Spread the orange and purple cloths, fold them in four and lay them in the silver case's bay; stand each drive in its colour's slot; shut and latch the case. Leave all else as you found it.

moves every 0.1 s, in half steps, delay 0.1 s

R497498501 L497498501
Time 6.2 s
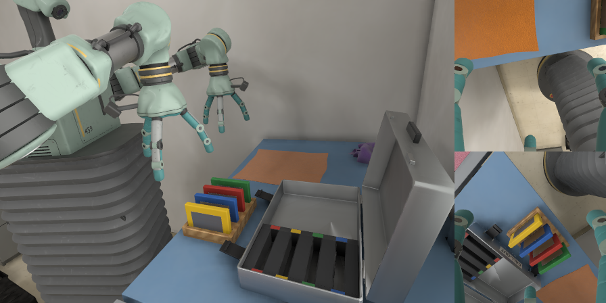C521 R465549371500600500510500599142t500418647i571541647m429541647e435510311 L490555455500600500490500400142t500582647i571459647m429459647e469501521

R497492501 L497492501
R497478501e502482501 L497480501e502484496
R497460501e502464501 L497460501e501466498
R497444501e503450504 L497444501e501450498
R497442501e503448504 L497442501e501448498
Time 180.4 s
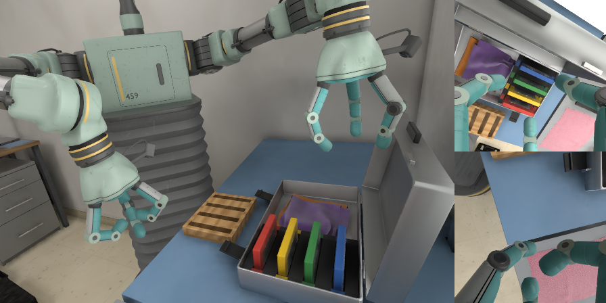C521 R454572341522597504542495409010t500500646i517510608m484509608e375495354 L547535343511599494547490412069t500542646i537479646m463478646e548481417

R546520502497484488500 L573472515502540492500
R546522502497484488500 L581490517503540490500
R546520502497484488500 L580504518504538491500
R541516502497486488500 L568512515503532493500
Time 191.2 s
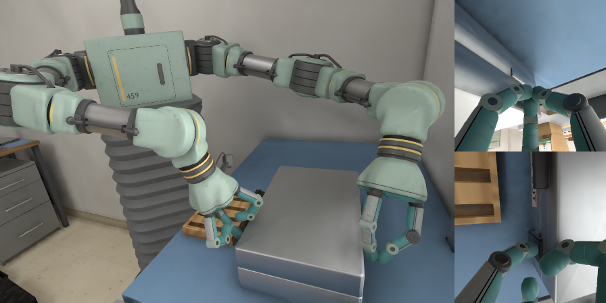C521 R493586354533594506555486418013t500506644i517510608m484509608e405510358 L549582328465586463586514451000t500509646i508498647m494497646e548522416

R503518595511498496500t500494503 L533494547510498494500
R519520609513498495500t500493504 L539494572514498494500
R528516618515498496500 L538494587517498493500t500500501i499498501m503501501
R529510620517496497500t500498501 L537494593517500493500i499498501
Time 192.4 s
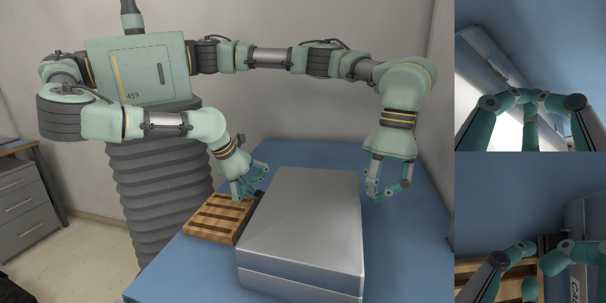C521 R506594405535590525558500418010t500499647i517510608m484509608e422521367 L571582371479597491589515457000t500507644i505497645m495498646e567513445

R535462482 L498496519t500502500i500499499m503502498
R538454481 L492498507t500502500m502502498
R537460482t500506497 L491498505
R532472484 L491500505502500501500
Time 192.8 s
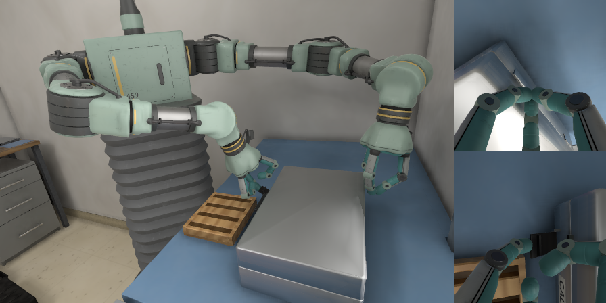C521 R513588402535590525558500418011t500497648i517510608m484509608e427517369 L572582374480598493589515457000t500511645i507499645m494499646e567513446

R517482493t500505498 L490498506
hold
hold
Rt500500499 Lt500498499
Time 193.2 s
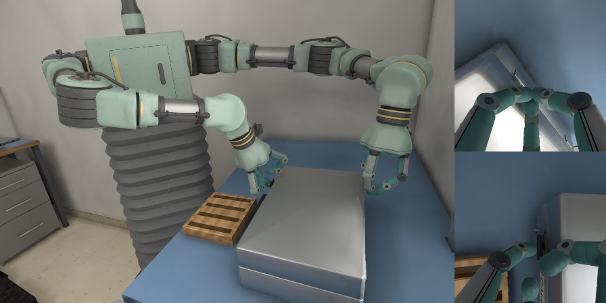C521 R516586401536590525558500418011t500503646i517510608m484509608e428516370 L572582375480598494589516457000t500511645i507499645m494499646e568513447

Rt500498501
Rt500497501
Lt500498500m504502498
R499498502
R503498499 L489496504i497498500
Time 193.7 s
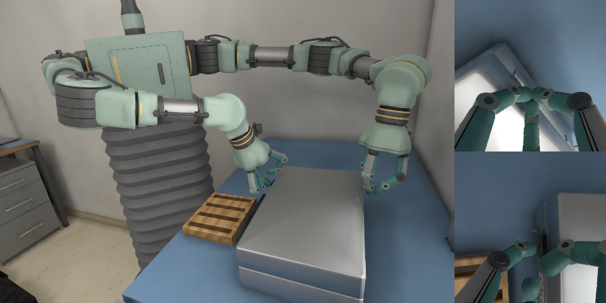C521 R516586401536590525558500418009t500500646i517510608m484509608e428516370 L572582375480598494589516457000t500511645i507499645m494499646e568513447

R508496497 L484496506
R511496496 L479496508t500498499
R513494495 L476498508
R513494495 L474498508
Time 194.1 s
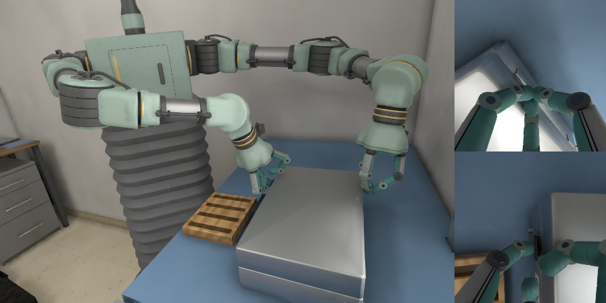C521 R518585399535590526558501418012t500496648i517510608m484509608e430516371 L570582376481598494589515456002t500513646i508504644m494501646e568513448

R512496497t500504499 L476498508i497493500
R509496500t500505498
hold
Rt500508497
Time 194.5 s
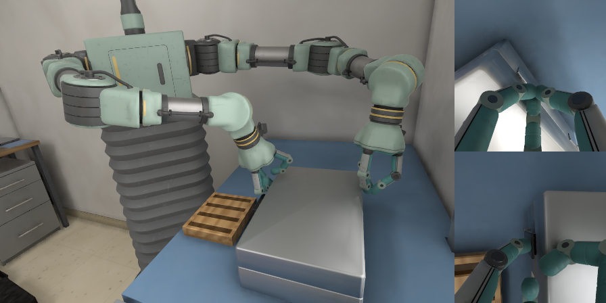C521 R519585399535590526558501418013t500494649i517510608m484509608e430516371 L570582376481598494589515456004t500514646i508505644m494502645e568513449

Rt500509496 Lt500495498i497490500
Lt500496498i500494500m503500499
R500498504t500511495 L486498502t500501499i505491502m497497500
R492496507t500512494 L494496499t500512500i516485504m486490502
R480488508t500512494 L510490498t500519500i523479504m477485502
R467476504t500510494 L525480499i524479504m477485502
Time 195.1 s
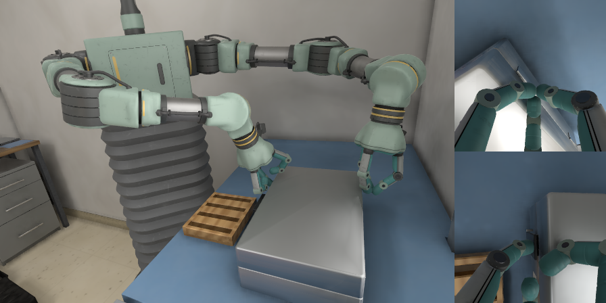C521 R517585400535590526558501419010t500501646i517510608m484509608e429516371 L570581376480598494589516456021t500524646i516501644m485497646e568512448

R459454489 L534460507i520481502m483486500
R456438472t500499500 L540438519t500502500i509485501m494493500
R461422457t500494503 L543420532i499495500m500497500
R463418451t500493504 L540416537t500499500i495500500
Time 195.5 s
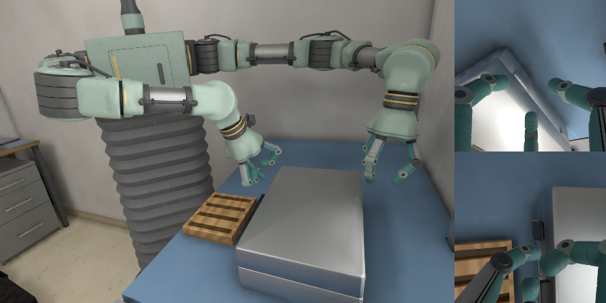C521 R510575395536590525558500418013t500505644i517510608m484509608e421508365 L578572378480598494589516457054t500533647i533480647m471484647e569507450

R473430458 L531430533t500499500i495503500m502501500
R481450471 L519448525t500499500i496503500
R487472485 L509470513t500499500
Lt500499500
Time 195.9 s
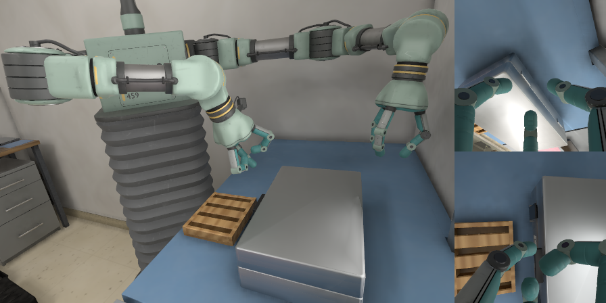C521 R506565389536590525558500418009t500500646i517510608m484509608e416502362 L583561383480598494589516457048t500532647i528483647m473485646e570502453

Li499501500
Lt500499500i499501500m501500500
L496498503
hold
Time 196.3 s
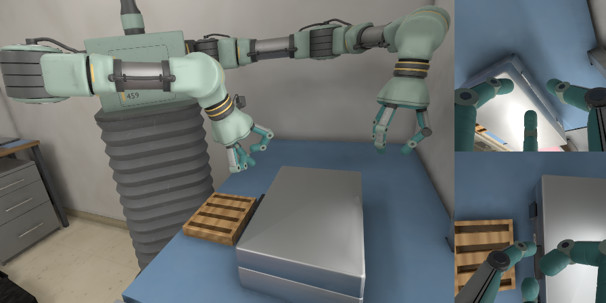C521 R506564389536590525558500418009t500500646i517510608m484509608e416501362 L583561383480598494589516457046t500531646i527484647m473485646e570502453

hold
hold
hold
hold
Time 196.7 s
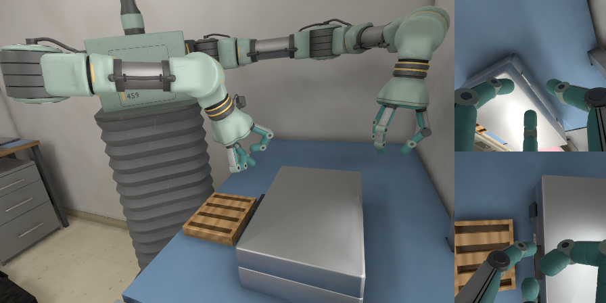C521 R506564389536590525558500418009t500500646i517510608m484509608e416501362 L583561383480598494589516457045t500531646i527484647m474485646e570502453

hold
hold
hold
hold
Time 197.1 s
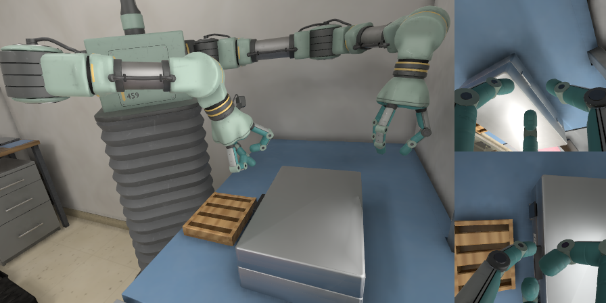C521 R506564389536590525558500418009t500500646i517510608m484509608e416501362 L583561383480598494589516457045t500531646i527484647m474485646e570502453

done
